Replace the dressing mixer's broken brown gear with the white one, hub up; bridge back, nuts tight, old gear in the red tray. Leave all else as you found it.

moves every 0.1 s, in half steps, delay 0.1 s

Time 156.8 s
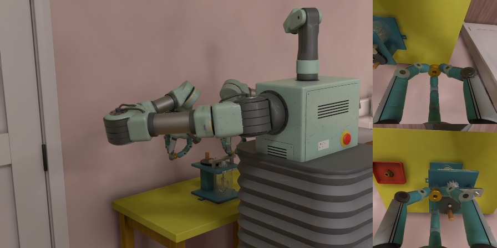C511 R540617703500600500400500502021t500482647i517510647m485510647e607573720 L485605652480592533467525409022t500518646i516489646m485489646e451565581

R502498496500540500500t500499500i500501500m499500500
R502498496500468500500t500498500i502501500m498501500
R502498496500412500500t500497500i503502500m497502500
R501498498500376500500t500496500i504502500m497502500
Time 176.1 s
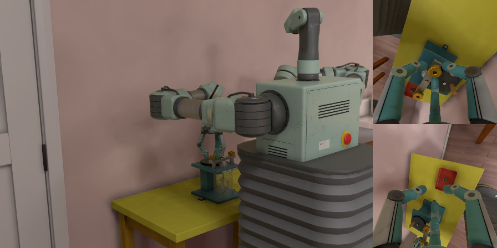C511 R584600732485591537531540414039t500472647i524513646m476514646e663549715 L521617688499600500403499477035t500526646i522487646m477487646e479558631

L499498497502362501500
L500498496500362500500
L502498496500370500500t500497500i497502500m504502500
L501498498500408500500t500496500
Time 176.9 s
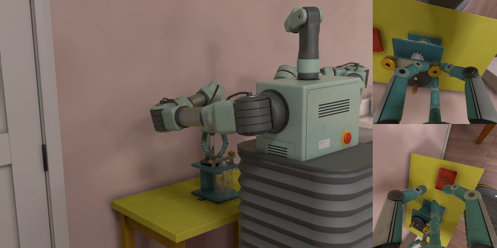C511 R584600732485591537531540414039t500472647i524513646m476514646e663549715 L521617688499600500480500402026t500521646i518490647m482490647e480568632

Lt500501500i499501499m501500499
Lt500497498i495503497m505503497
Lt500494497i491506495m509505495
Lt500491497i488507495m511506495
L500496496500524500500t500494498i491506496m509505496
L500496496498568499500t500495498i493505497m506503497
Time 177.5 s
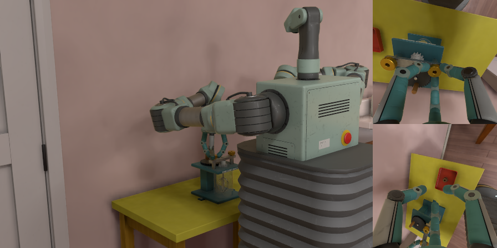C511 R584600732485591537531540414039t500472647i524513646m476514646e663549715 L521617688499600500479500402022t500519646i517490646m484491646e480568632

L500496496498610499500
L499496497498632499500i492505496m507504497
L500496496500638500500i493505496
L500496496500638500500t500495498i492506496m508504496
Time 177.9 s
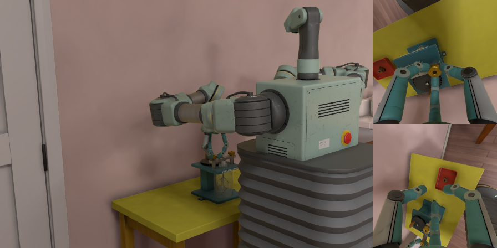C511 R584600732485591537531540414039t500472647i524513646m476514646e663549715 L521617688499600499426499432023t500519646i517490646m484491646e480563632

L500496496500640500500t500494498i491507496m510505496
L499496497500640500500t500493497i490508495m511505495
L499496497500640500500
L499496497500638500500i490507495e502476501
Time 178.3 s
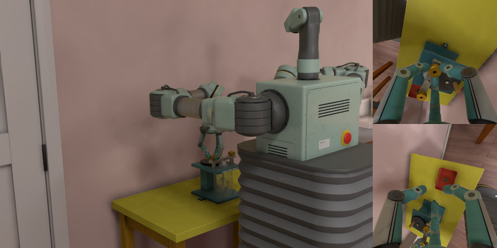C511 R584600732485591537531540414039t500472647i524513646m476514646e663549715 L522617688500600500400500508022t500519646i517490646m484491646e479557631

L500496496500638500500
L500496496499638502500
L497496496499640502500
L499496497499640502500
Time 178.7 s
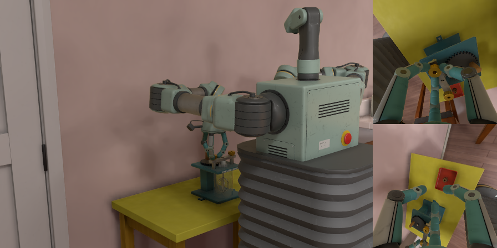C511 R584600732485592537531540414039t500472647i524513646m476514646e663549715 L522617688499600500438500579022t500519646i517490646m484491646e479552631

L497496496498640499500
L497496496500640500500
L497496496500640500500
L499496497500640500500
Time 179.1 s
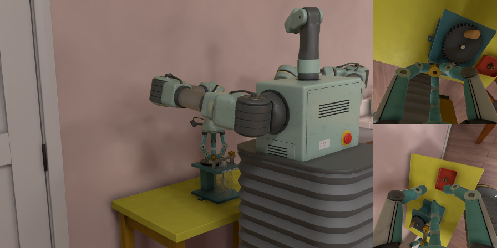C511 R584600732485591537531540414039t500472647i524513646m476514646e663549715 L522617688500600500516500599022t500519646i516490646m484491646e480547632

L499496497500640500500
L499496497500638500500
L499496497500638500500
L499496497500640500500e507488503
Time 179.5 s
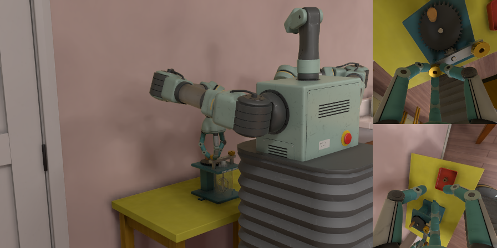C511 R584600732485591537531540414039t500472647i524513646m476514646e663549715 L522617688500600500583500555022t500520646i517491646m484491646e481543632

L499496497500640500500
L499496497500640500500
L499496497499640502500
L499496497500640500500
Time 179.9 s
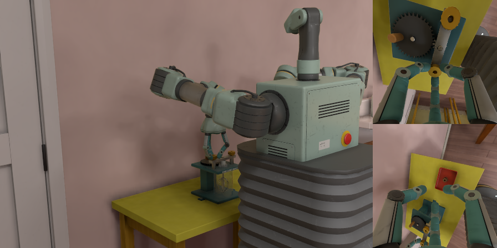C511 R584600732485592537531540414039t500472647i524513646m476514646e663549715 L521617688500600500597500476022t500520646i517491646m484491646e482540632

L499496497500640500500
L499496497500640500500
L502494496500640500500
L502494496500640500500
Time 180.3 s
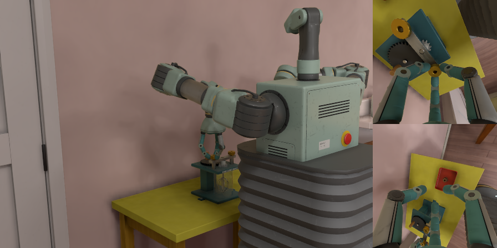C511 R584600732485591537531540414039t500472647i524513646m476514646e663549715 L521617688500600500548500412022t500520646i517491646m484491646e483537632

L502496496500614500500t500496499i495503498m505503498
L502496496500570500500t500501500i500501500m500501500
L502496496499504497500t500502500i501499500m499499500
L500496496499438497500t500503500i502499500m498498500
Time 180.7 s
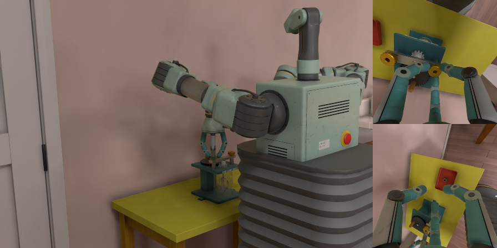C511 R584600732485591537531540414039t500472647i524513646m476514646e663549715 L521617688500600500490500401024t500521646i518490647m483491647e483535632

L500496496498390499500t500503499i503498499m497498499
L500498496500368500500t500502500
L502498496500362500500t500502500i503498500m497498500e495522502
L500498496500362500500
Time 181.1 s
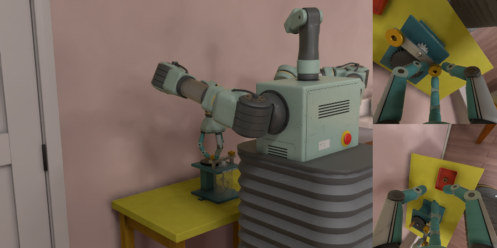C511 R584600732485591537531540414039t500472647i524513646m476514646e663549715 L522617688501600500548499412031t500524646i520489646m480489646e483536632

L499498497500362500500m498498501
L499498497500362500500
L499498497500362500500t500501500
L499496497500360500500
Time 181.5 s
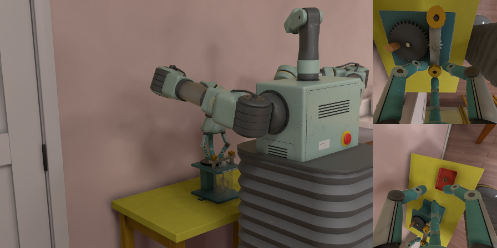C511 R584600732485591537531540414039t500472647i524513646m476514646e663549715 L522617688501600500597499475034t500525646i522488646m478487647e482539632

L500496496500360500500
L500498496500360500500
L500498496500362500500
L499498497500362500500
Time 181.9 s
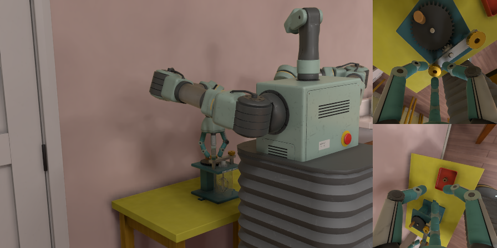C511 R584600732485591537531540414039t500472647i524513646m476514646e663549715 L522617688501600500584500554035t500526646i522488646m478487647e481542631

L499498497500362500500
L502498496500362500500e498528504
L502498496498362499500
L502496496500362500500
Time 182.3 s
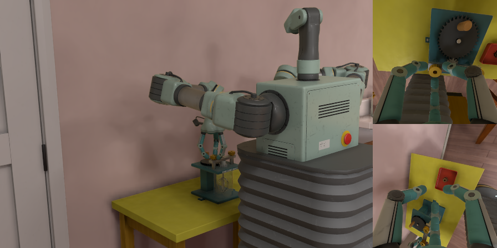C511 R584600732485591537531540414039t500472647i524513646m476514646e663549715 L522617688500600500518500598035t500526646i522488646m478487647e480545631

L499498497500360500500
L499498497500360500500
L499498497500360500500
L499498497500362500500
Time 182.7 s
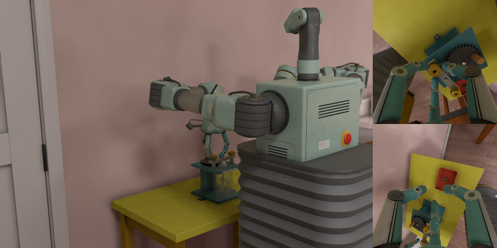C511 R584600732485591537531540414039t500472647i524513646m476514646e663549715 L522617688501600500440500580035t500526646i522488646m478487647e479550631

L500498496498362499500
L500498496498362499500e501538503
L500498496500360500500
L499498497500360500500
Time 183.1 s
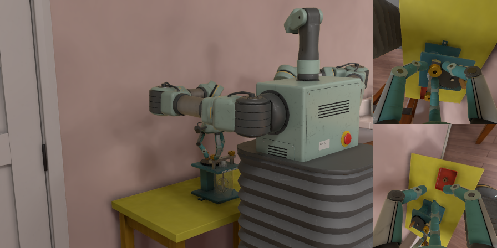C511 R584600732485591537531540414039t500472647i524513646m476514646e663549715 L522617688501600500401501510035t500526646i522488646m478487647e479554631

L499496497500362500500
L499496497500362500500
L502498496498362499500
L502498496498362499500
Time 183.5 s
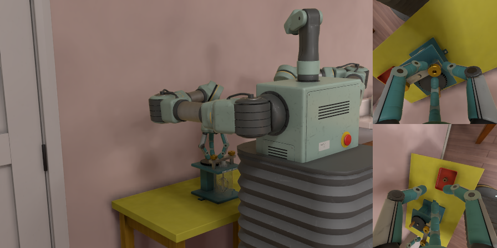C511 R584600732485591537531540414039t500472647i524513646m476514646e663549715 L521617688501600500425500434035t500526646i522488646m478487647e479561631

L502498496500386500500t500496500i496502500m505503500
L500498496500430500500
L500498496i496502500
L499496497500494500500t500496500i496502500m505503499
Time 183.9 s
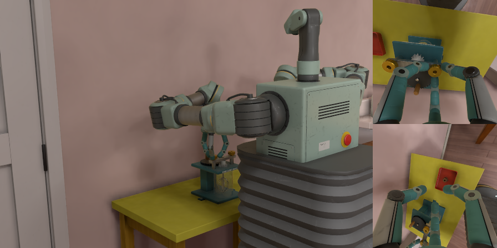C511 R584600732485591537531540414039t500472647i524513646m476514646e663549715 L522617688501600500476500403028t500522646i519489646m482489647e479566631

Lt500496500i496502500m501501499
Li499500500
L500498496t500499500i497502499m503502499
Lt500496498i493504496m508505497
L499498497500524500500t500495498i491505496m510506496
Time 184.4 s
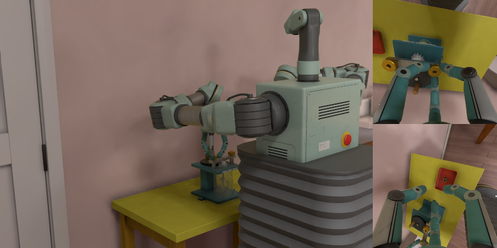C511 R584600732485591537531540414039t500472647i524513646m476514646e663549715 L522617688501600500477500403024t500520647i518490647m483490647e480566631

L499498497500568500500
L500498496500608500500t500495498
L500498496502632501500i492505496m509504496
L500498496502638501500t500494497i491505496
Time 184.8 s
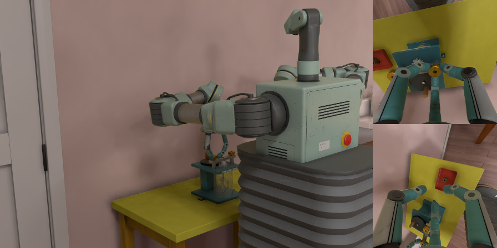C511 R584600732485591537531540414039t500472647i524513646m476514646e663549715 L522617688500600499440500420022t500520646i516490646m483491646e479563631

L500498496500638500500i490506495m511505495
L499496497500638500500t500493497i490507495m512505495e501474503
L499496497500638500500
L499498497501638498500m512505494
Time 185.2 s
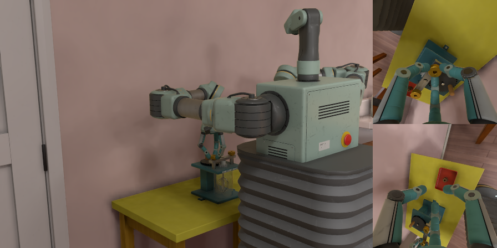C511 R584600732485591537531540414039t500472647i524513646m476514646e663549715 L522617688500600500401500490022t500519646i516490646m483491647e479557631

L499498497501638498500
L499498497500638500500
L499496497502640501500
L500496496502640501500
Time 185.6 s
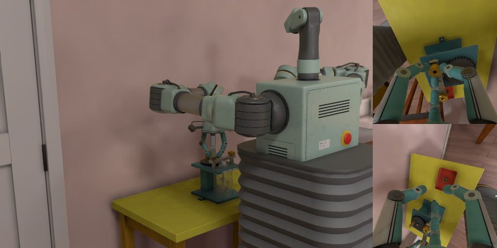C511 R584600732485591537531540414039t500472647i524513646m476514646e663549715 L522617688501600499424501565022t500519646i516491646m484491646e479552631

L500498496503638499500
L499498497500638500500
L499496497500638500500
L499496497500638500500
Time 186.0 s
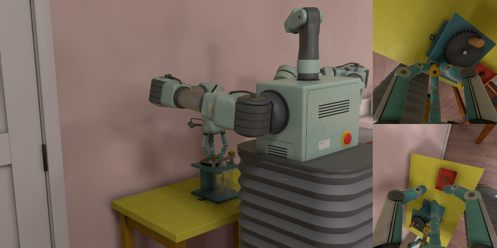C511 R584600732485591537531540414039t500472647i524513646m476514646e663549715 L522617688500600500497500600022t500519646i516491646m484491646e480547631

L499498497501638498500
L499498497501640498500
L500496496502640501500
L502496496502640501500
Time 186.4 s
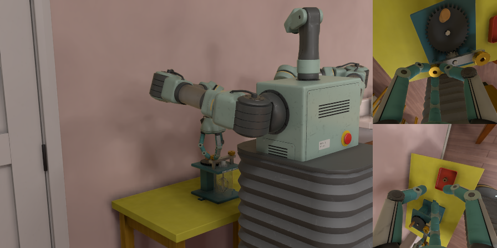C511 R584600732485591537531540414039t500472647i524513646m476514646e663549715 L522617688501600499571500571022t500519646i516491646m484491646e481543632

L502498496502638501500
L501498498500638500500e505494503
L499498497501638498500
L500496496500638500500
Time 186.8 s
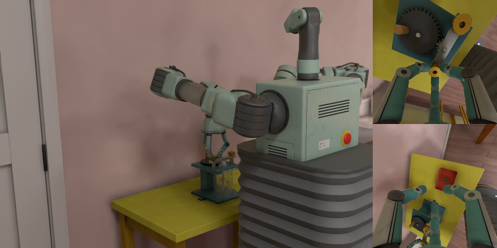C511 R584600732485591537531540414039t500472647i524513646m476514646e663549715 L522617688500600500600500496022t500519646i516491646m484491646e482540632

L500496496500638500500
L502498496500640500500
L502498496500640500500
L500498496500640500500m512504495
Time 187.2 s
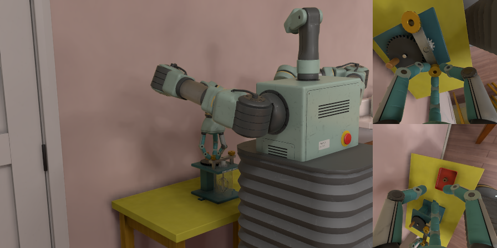C511 R584600732485592537531540414039t500472647i524513646m476514646e663549715 L522617688500600500565499424022t500519646i516491646m484491646e482538632

L500496496500638500500
L500498496500614500500t500496499i495503498m506502498
L499498497502570501500t500501500i499500500m500501500
L499498497502506501500t500502500i501499500m499500500
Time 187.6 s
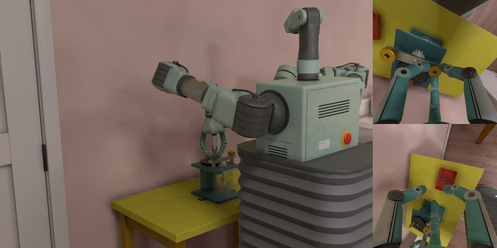C511 R584600732485591537531540414039t500472647i524513646m476514646e663549715 L522617688500600500496500400023t500519646i517490647m484490647e483536632

L499498497502442501500t500503500i502499500m498499500
L500498496500396500500t500504500i503499500m497498500
L500498496500374500500i503498500
L499498497500368500500i503498500m497498500
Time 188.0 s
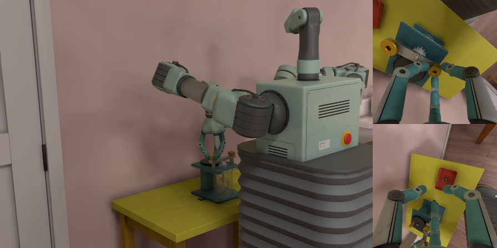C511 R584600732485591537531540414039t500472647i524513646m476514646e663549715 L522617688500600500528500404029t500523646i519489647m481489647e483536632

L499496497500368500500
L499496497501368498500t500501500m498499500
L500496496503368499500e495522502
L500498496502368501500
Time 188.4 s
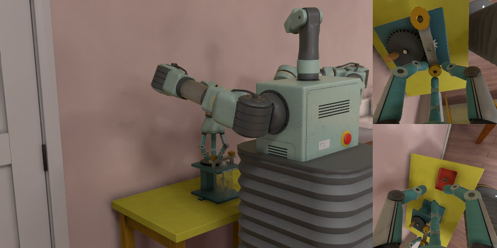C511 R584600732485591537531540414039t500472647i524513646m476514646e663549715 L521617688500600500592500460034t500525646i522487647m478487647e482538632

L502498496500368500500
L499498497500368500500
L501498498500368500500
L499498497502368501500
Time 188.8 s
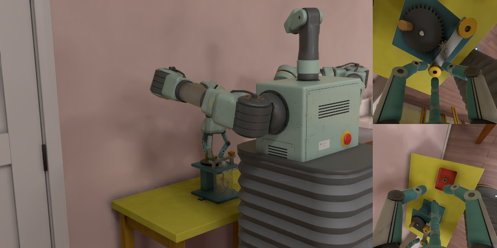C511 R584600732485591537531540414039t500472647i524513646m476514646e663549715 L521617688500600500596500527035t500525646i522487647m478487647e482541632

L500498496502368501500
L500496496502368501500
L500498496501368498500
L501498498501368498500e496532503
